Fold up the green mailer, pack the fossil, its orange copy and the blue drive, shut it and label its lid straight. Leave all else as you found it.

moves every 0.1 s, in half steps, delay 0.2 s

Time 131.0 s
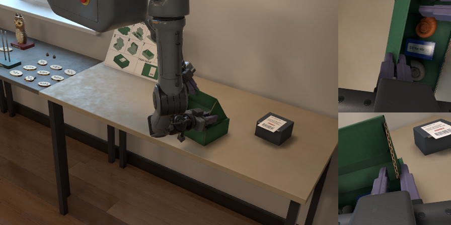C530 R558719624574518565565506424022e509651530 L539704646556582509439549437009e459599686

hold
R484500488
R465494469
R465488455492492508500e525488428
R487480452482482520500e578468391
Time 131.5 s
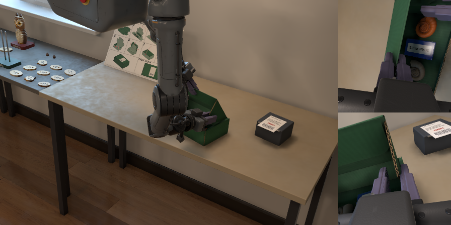C530 R554719621574518565565506424022e508651527 L539704646557582509439549437009e459599686

R507474448476474526500e604448382
R517474452467468531500e608428382 L494514492498500504500
R531472457463462537500e614408392 L490518488502500498500
R541466459461458539500e628390418 L488522486506500494500e492526492
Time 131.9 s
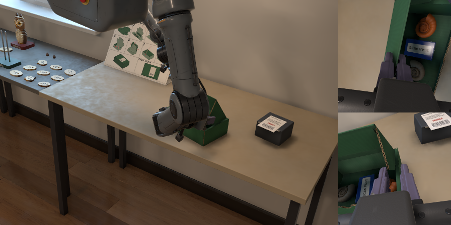C530 R554714611556544570576507435022e528640502 L539704646557582509439549438009e458599686

R541466459461460537500 L486528482510500490500e486540488
R541468461463464535500 L484534480514500486500e490546480
R541470459463464535500 L482538480516500484500e499548470
R541468455463464535500 L484540482518500482500e507552458
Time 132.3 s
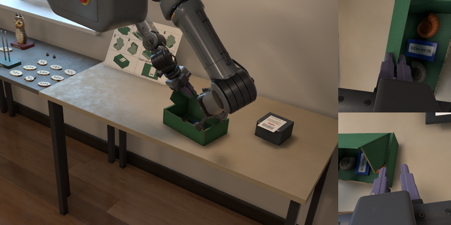C530 R562707602519574565589514457022e554617490 L536708643566573518446563444009e457605684

R543466453461466537500 L484544484520500480500e513558444
R541466453461468535500 L486546486522500480500e503570434
R539466459467472531500 L490546488522500480495e475588428
R527474470476478526500 L488538490516498486500e459582439
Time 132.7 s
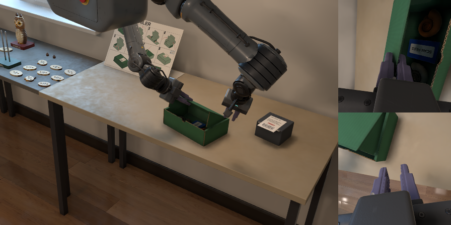C530 R571699592484589542593528475022e567606497 L533714640578555530459581458009e460617671

L486524494506498496500e470542473
R502496500496498506500 Le488510500
hold
hold
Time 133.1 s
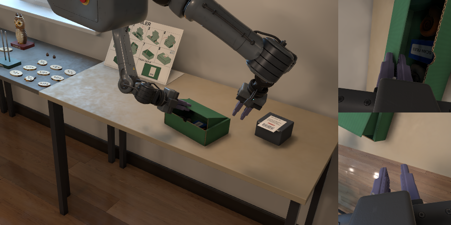C530 R575696588470591530591537481022e571606503 L533718639583543535468589466008e456628662

hold
hold
L486502492500502504528e484508502
L482496484504504500500e476518494
L482504484e476516500
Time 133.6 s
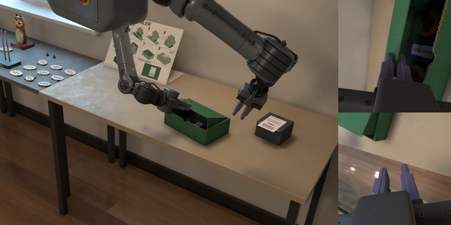C530 R575696588470591530591537480022e571606504 L533718639584542535469589467008e455629661

L492512492494500506500e480508508
L496514498492498508500e482504510
L494512498490498512500e480500518
L492510496478500524500e459488549
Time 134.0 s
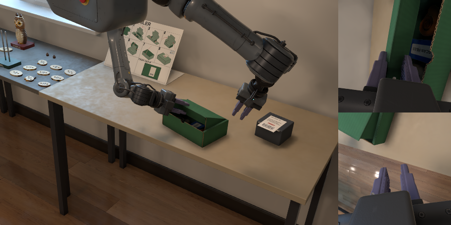C530 R574696588470591530591537480022e571606504 L530719636584544534467588467036e450632661

L494502494463500537500e429484571
L496494496459500541500e415492558
L498492496461502537500
L498496496463502535500
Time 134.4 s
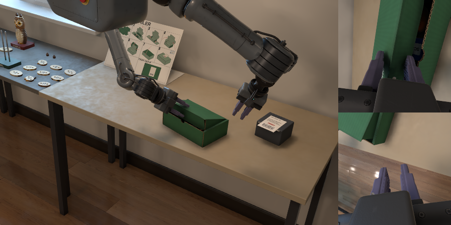C530 R574696588470591530591537480022e571606504 L529720635572566523450571451036e437630673

L498502496465500535500
L496508496469500533500
L494512496471500529500
L494510496480500522500
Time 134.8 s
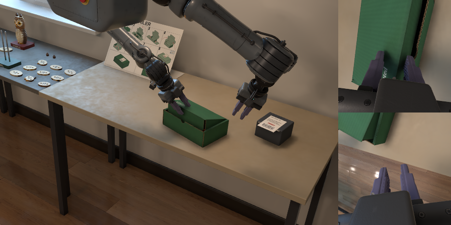C530 R574696588470591530591537480022e571606504 L528719634552586503435541436036e432630675

L496508498490500512500
hold
hold
hold
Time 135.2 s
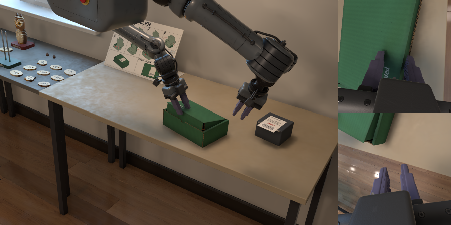C530 R574696588470591530591537480022e571606504 L528720634541591491431524432036e435630673

L494504496494500506528
L490506492490500512500
L488510488486500516500
L486512484484500516500
